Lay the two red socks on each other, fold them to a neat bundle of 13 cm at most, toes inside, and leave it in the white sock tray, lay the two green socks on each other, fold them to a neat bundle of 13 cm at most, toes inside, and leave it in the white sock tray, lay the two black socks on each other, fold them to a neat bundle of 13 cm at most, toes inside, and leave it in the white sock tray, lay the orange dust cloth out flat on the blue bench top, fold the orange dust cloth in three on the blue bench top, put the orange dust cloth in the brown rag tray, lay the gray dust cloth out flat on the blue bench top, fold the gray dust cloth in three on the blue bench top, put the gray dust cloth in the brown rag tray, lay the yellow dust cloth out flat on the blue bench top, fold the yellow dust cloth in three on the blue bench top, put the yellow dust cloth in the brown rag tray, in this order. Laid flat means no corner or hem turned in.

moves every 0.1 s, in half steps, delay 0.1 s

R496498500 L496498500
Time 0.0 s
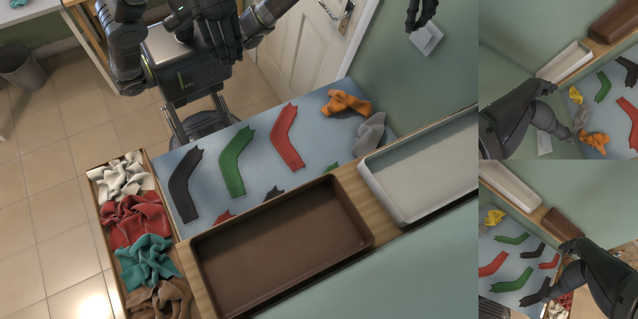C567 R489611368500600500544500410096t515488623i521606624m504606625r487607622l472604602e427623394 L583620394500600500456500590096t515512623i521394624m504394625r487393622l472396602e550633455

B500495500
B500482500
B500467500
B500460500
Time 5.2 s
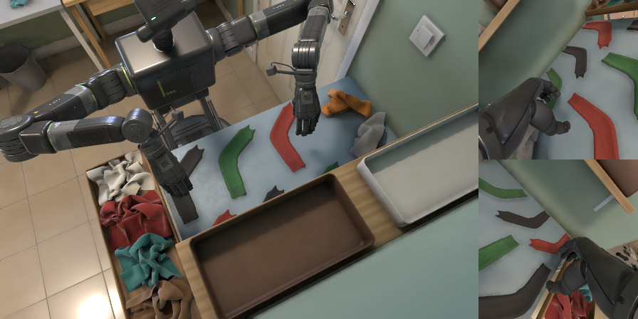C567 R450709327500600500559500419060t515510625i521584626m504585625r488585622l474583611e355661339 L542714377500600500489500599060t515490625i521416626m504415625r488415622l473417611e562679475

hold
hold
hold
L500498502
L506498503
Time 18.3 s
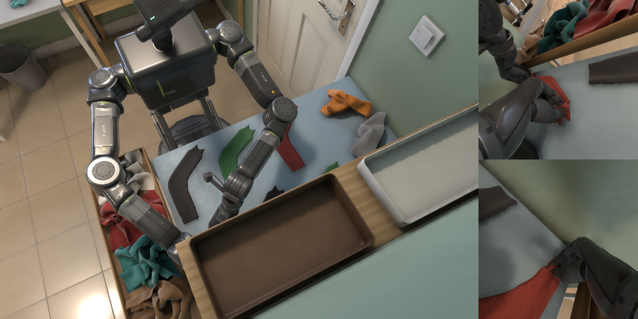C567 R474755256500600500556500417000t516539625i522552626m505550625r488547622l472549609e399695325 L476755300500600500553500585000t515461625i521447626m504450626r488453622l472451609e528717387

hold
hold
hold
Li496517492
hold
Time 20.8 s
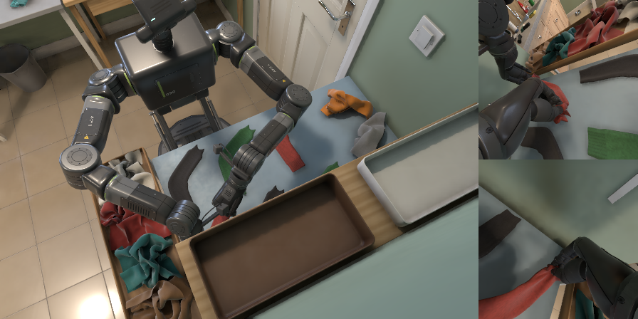C567 R474734272501600500543500410000t516539625i522552626m505551625r488547622l472549609e390677326 L482734315500600499565500576000t512455624i517444627m503448627r488453622l472451609e540709395

R496480576500518502500 L527480567502518500500i502521491
R495484566502518500500 L524482559502516500500
R494488552502514500500 L517488548500514500500
R496492536 L511492531502510500500i496519492
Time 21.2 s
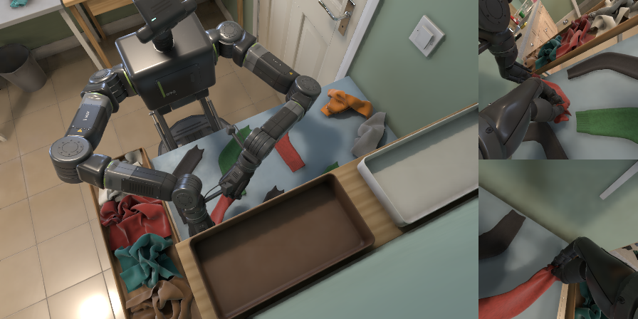C567 R473730287501600500531500405000t516539625i522552626m505551625r488547622l472549609e387671328 L488731328500600500574500568000t515455624i523445626m504448627r488453622l472451609e548708403

R498496518500504502500
L502498504
L500498502i492515493
hold
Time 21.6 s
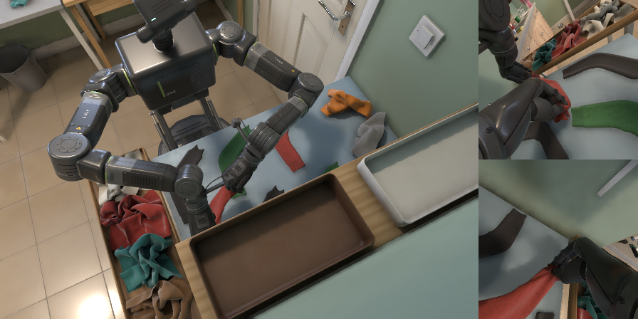C567 R472730291500600500527500404000t516539625i522552626m505551625r488547622l472549609e388669329 L489730332500600500577500564000t516454624i528448626m504448627r488453622l472451609e550709405

hold
Li494516492
hold
Li493516493
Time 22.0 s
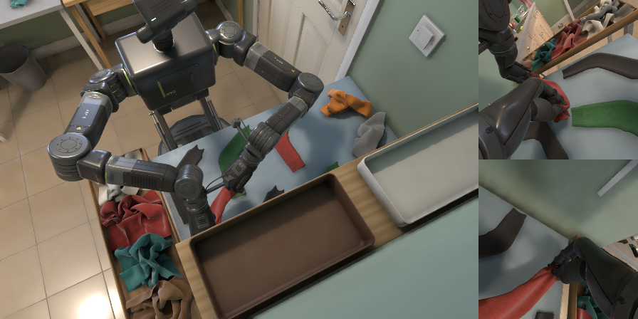C567 R472730291500600500527500404000t516539625i522552626m505551625r488547622l472549609e388669329 L489730332500600501577500564000t515454624i526447626m503448626r488453622l472451609e550708405

Li491514494
hold
Li497518492
hold
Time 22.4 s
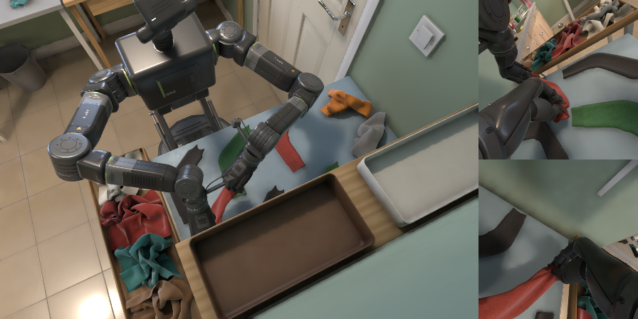C567 R472730291500600500528500404000t516539625i522552626m505551625r488547622l472549609e388669329 L489730332500600501577500564000t514453623i523445626m503448627r488453622l472451609e550708405

L500498502498500500500
hold
hold
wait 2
B499501505
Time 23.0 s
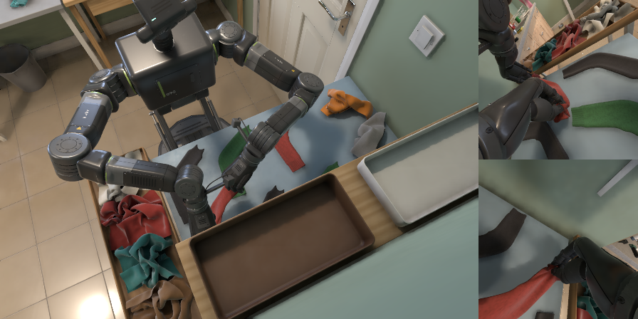C567 R472730291500600500528500404000t516539625i522552626m505551625r488547622l472549609e388669329 L489730332500600500577500564000t515453623i524445626m504448627r488453622l472451609e550709406

B496503516
B493505530
B490507542
B487509553
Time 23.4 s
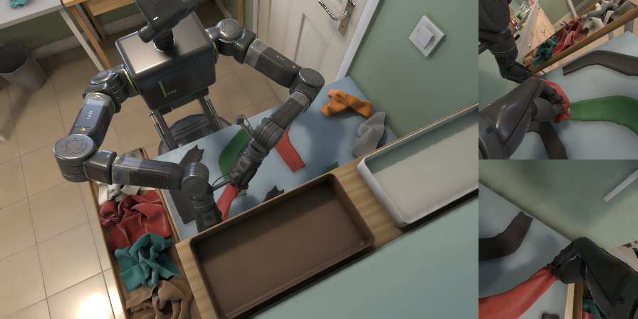C567 R482730296500600500534500406000t516539625i522552626m505551625r488547622l472549609e398669329 L496730338500600500572500569000t515453623i524445626m504448627r488453622l472451609e553709419

B485510561
B484511568
B483511572
B482512575
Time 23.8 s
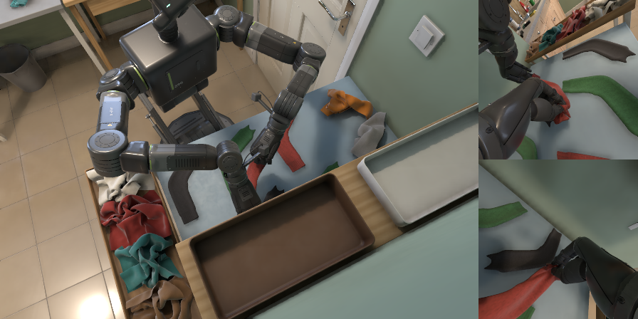C567 R510730317500600500551500414000t516539625i522552626m505551625r488547622l472549609e422669334 L516730362500600500558500582000t515453623i524445627m504448627r488453622l472451609e556709453

B482512574
B482512570
B484511566
L496498500 B486509557
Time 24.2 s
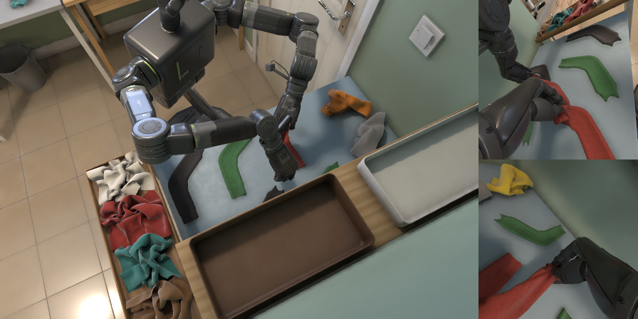C567 R534730344500600500567500426000t516539625i522552626m505551625r488547622l472549609e441669341 L531730389500600500541500591000t515453623i524445627m504448627r488453622l472451609e553709481

B489507547
B492506535
B495504523
B497502510
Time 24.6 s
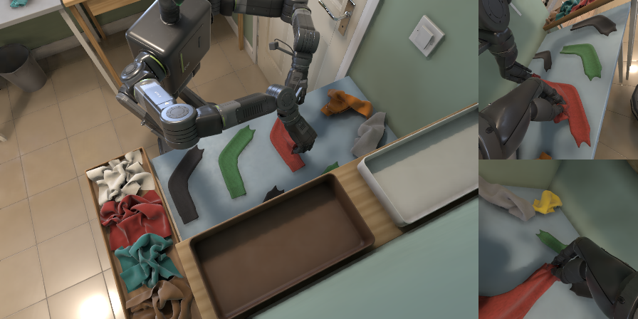C567 R548729367500600500577500436000t516539625i522552626m505550625r488547622l472549609e457669350 L538730410500600500527500596000t515453623i524445627m504448627r488453622l472451609e547709505

hold
hold
hold
hold
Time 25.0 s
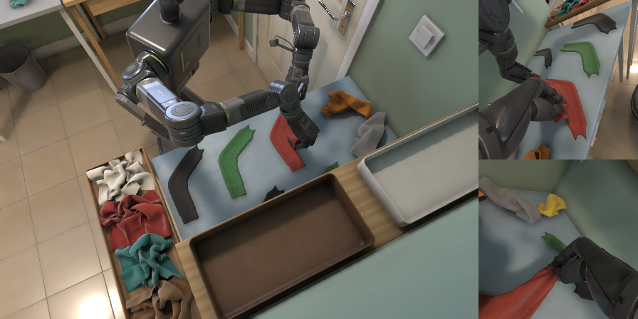C567 R549730369500600500578500438000t516539625i522552626m505550625r488547622l472549609e458669351 L539730413500600500525500597000t515453623i524445627m504448627r488453622l472451609e546709508

hold
hold
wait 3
R484504498500506500500 L492504499500506500500
R470512495500512500500 L486512499500512500500
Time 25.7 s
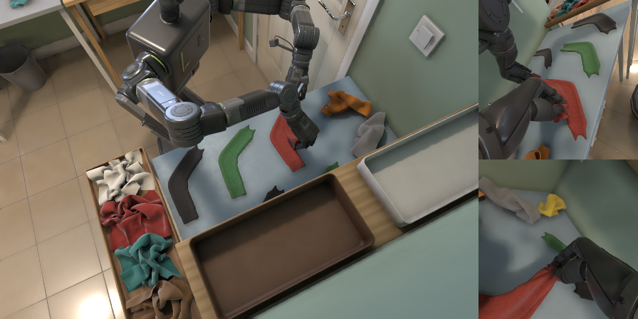C567 R549730370500600500578500438000t516539625i522552626m505550625r488547622l472549609e458669351 L539730413500600500525500597000t515453623i524445627m504448627r488453622l472451609e546709508

R456520493500518500500 L482522498500518500500
R453526491500520500500 L480526496500520500500
R454528493500520500500 L482528496500520500500
R461528492500518500500 L486528497500518500500
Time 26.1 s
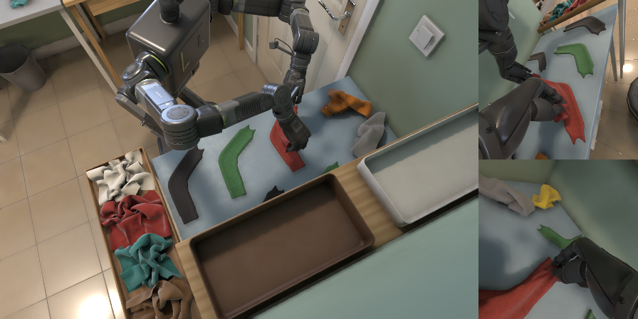C567 R541734368500600500570500428000t516539625i522552626m505550625r488547622l472549609e454669348 L535735412500600500537500593000t515453623i524445627m504448627r488453622l472451609e545712506

R472528497500514500500 L490528499500514500500
R482528498500510500500 L494526499500510500500
R492526499 L500526502
R502526500 L504526502
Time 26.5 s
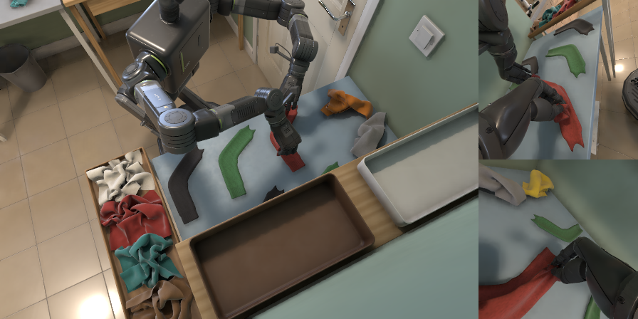C567 R536740367500600500563500423000t516539625i522552626m505551625r488547622l472549609e454671347 L534740411500600500545500589000t515453623i524445626m504448627r488453622l472451609e544716505

R508524501 L510524501
R512524501 L512524501
R512524501 L512524501
R512522503 L512522503
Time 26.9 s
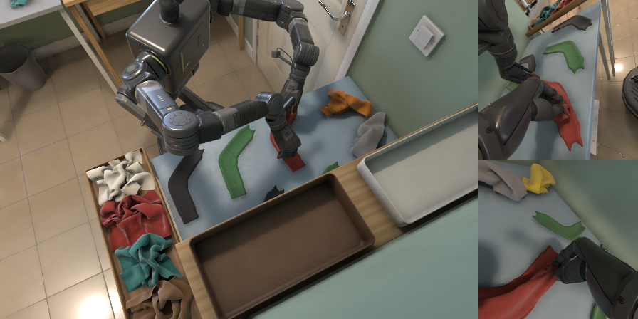C567 R538746367500600500563500422000t516539625i522552626m505551625r488547622l472549609e456674348 L536746411500600500545500589000t515453623i524445626m504448627r488453622l472451609e544718506

R510520503 L510522503
R508520501 L508520501
R506518501 L508518501
R506516501 L506514501
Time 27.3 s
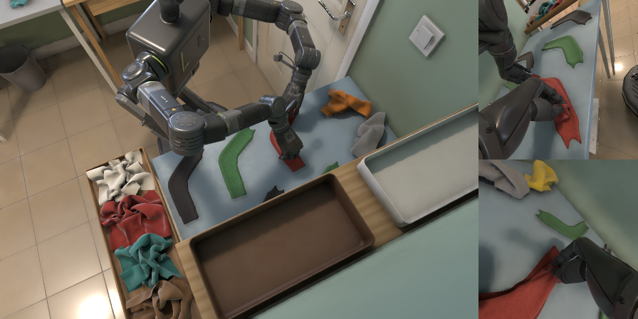C567 R540750367500600500563500422000t516539625i522552626m505551625r488547622l472549609e459677349 L538750412500600500545500589000t515453623i524445626m504448627r488453622l472451609e543720506

R504512500 L504512502
R504508502 L502508502
hold
L500500500
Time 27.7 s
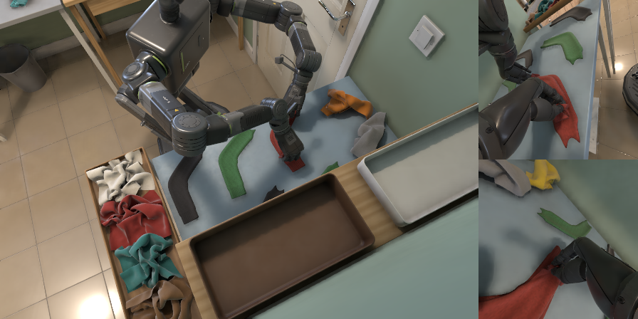C567 R541753367500600500563500422000t516539625i522552626m505551625r488547622l472549609e460678349 L539753412500600500545500589000t515453623i524445627m504448627r488453622l472451609e543721506

R498498500
hold
hold
L498498502
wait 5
R500498500 L500498502t504475487
R500498498t502520491i498490496m499499498r499506501l499506501 L500500504t503485492i496511495m501504496r499493501l498494501
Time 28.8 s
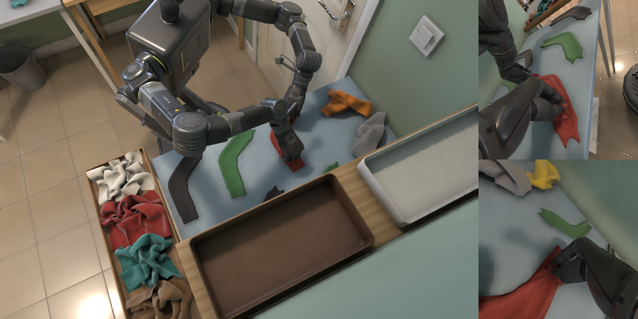C567 R541753367500600500563500422000t516539625i522552626m505551625r488547622l472549609e460678349 L539753412500600500545500589000t515453623i524445627m504448627r488453622l472451609e543721506

R502500498t500497498i499508500m499510500r499516502l498518502 L501500506t501509500i498493500m500489499r499480502l496483502
R502500496t499479500i500521500m499521500r499529500l499526501 L501500506t501527502i498482500m500475501r500475500l499474501
R502498496t500474501i499521500m500526501r500521499 L501498506t501529502i499480499m501479500r500476500
R500498496t500478501i499515499m500518500r501511498l502513498 L499498506t500527501i499482499m501488499r501487498l502488499
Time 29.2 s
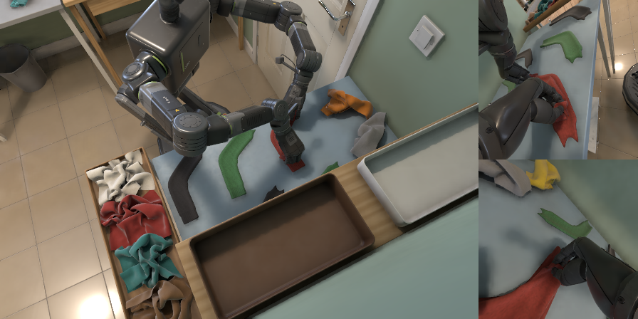C567 R542753366500600500563500423020t515530624i522564626m504565625r486568623l470570611e460679349 L540753412500600500545500589019t515467624i522434627m503432627r487433623l470431611e543722507

R500498498t500491500i499509499r501506499l502507498 L499496506t500512499i499492499m500495498r500493499l502493498
R500498498i500504499 L500498504t500504500
R502496496t500501500 L502498504
Rl500501500 L502498504
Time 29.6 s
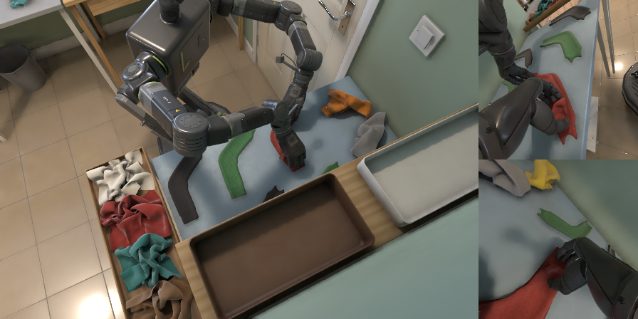C567 R542753366500600500563500422047t515515625i521577625m504578625r487577622l472579609e460679349 L540753413500600500545500589047t515484624i521422625m504423625r487422622l472421609e543722508

R502498498 L501498506
R502498498 L499498506
R500498496 L499498506
R500498496 L501498506
